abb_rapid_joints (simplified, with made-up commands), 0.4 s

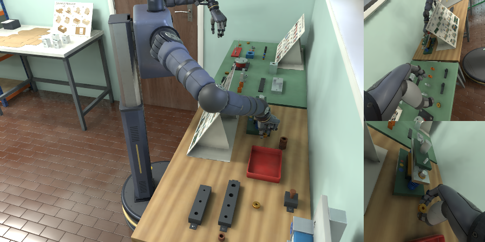R joints 62 70 -96 103 71 -25 0, 482 -301 848, 0 -1 -100, 78 62 0, 20, tips 15 27 125, 24 62 126, 7 64 125, -10 41 57, -22 41 52. L joints 103 90 -98 103 123 -75 -60, 417 399 1094, 0 0 -100, -33 94 0, 57, tips 15 -11 124, 24 -82 125, 6 -83 126, -10 -40 66, -21 -40 59. Torso joints 760. Base. Camera -6 -1329 1672, 9 82 -56, 99 -13 -4
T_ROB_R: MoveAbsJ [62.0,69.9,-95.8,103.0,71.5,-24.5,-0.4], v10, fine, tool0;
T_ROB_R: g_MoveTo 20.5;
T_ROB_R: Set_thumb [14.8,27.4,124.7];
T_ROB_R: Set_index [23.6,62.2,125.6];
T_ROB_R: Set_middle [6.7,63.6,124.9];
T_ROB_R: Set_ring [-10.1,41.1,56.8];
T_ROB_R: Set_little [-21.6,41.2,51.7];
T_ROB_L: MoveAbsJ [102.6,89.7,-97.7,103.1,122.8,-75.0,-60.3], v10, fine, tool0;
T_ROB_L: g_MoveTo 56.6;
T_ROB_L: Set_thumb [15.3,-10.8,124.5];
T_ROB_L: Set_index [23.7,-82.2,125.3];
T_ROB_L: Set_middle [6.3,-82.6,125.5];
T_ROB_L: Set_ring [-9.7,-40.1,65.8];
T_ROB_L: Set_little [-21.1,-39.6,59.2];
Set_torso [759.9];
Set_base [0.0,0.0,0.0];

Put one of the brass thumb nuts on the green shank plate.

T_ROB_R: MoveAbsJ [62.6,70.4,-95.5,103.8,71.8,-25.4,-0.4], v10, fine, tool0;
T_ROB_R: g_MoveTo 6.0;
T_ROB_R: Set_thumb [16.9,42.9,120.8];
T_ROB_R: Set_index [22.8,53.7,123.7];
T_ROB_R: Set_middle [6.3,57.1,123.2];
T_ROB_R: Set_ring [-10.1,43.1,55.8];
T_ROB_R: Set_little [-21.6,42.2,50.7];
T_ROB_L: g_MoveTo 56.4;
T_ROB_L: Set_thumb [15.3,-11.1,124.5];
T_ROB_L: Set_index [23.7,-82.4,125.3];
T_ROB_L: Set_middle [6.2,-82.9,125.5];
T_ROB_L: Set_ring [-9.8,-40.2,65.4];
T_ROB_L: Set_little [-20.9,-39.6,59.3];
